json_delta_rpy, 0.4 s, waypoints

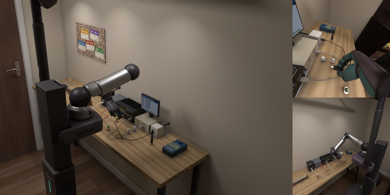R 431 156 113, 32 -7 -95, -28 -96 -2, 7, tips 15 36 124, 24 58 126, 7 58 125, -10 42 56, -22 42 51. Base. Camera -537 -1163 969, 62 67 -40, 74 -67 4

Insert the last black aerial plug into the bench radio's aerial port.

{"arm": {"position": {"x": 7.4, "y": 47.1, "z": -28.0}, "rotation": {"roll": 0.1, "pitch": -2.8, "yaw": 4.0}, "grip": 0.00, "thumb": {"thumb_x": 2.4, "thumb_y": 21.9, "thumb_z": -9.2}, "index": {"index_x": -2.8, "index_y": -12.9, "index_z": -4.8}, "middle": {"middle_x": -1.0, "middle_y": -10.0, "middle_z": -4.8}, "ring": {"ring_x": -0.5, "ring_y": -0.5, "ring_z": 0.7}, "little": {"little_x": 0.4, "little_y": 0.0, "little_z": -0.2}}, "base": {"forward": -0.1, "left": 0.6, "turn_left": 0.0}}
